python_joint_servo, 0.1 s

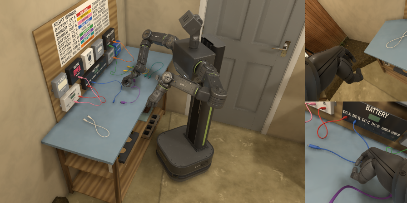R joints 43 78 -86 125 9 -61 134, 421 -329 797, 27 26 -93, 67 -74 -2, 0, tips 15 30 91, 15 48 91, 5 37 63, -8 34 56, -18 32 50. L joints 111 68 -99 130 66 -81 87, 472 240 1062, 5 -13 -99, -94 -35 0, 12, tips 14 -22 91, 14 -57 91, 5 -36 62, -8 -34 56, -18 -33 50. Torso joints 709. Base. Camera 1030 1346 2120, -35 -69 -64, -90 43 3
right.servo_j([0.758, 1.364, -1.497, 2.185, 0.153, -1.069, 2.335])
right.gripper.move(0.000)
right.move_thumb(0.015, 0.030, 0.091)
right.move_index(0.015, 0.048, 0.091)
right.move_middle(0.005, 0.037, 0.063)
right.move_ring(-0.008, 0.034, 0.056)
right.move_little(-0.018, 0.032, 0.050)
left.servo_j([1.940, 1.187, -1.736, 2.274, 1.160, -1.415, 1.515])
left.gripper.move(0.012)
left.move_thumb(0.014, -0.022, 0.091)
left.move_index(0.014, -0.057, 0.091)
left.move_middle(0.005, -0.036, 0.062)
left.move_ring(-0.008, -0.034, 0.056)
left.move_little(-0.018, -0.033, 0.050)
torso.move(0.709)
base.move(0.000, 0.000, 0.000)

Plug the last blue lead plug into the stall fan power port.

right.servo_j([0.782, 1.384, -1.478, 2.213, 0.198, -1.076, 2.296])
right.gripper.move(0.007)
right.move_thumb(0.015, 0.023, 0.091)
right.move_index(0.014, 0.055, 0.091)
right.move_middle(0.005, 0.036, 0.062)
right.move_ring(-0.008, 0.034, 0.055)
right.move_little(-0.018, 0.033, 0.050)
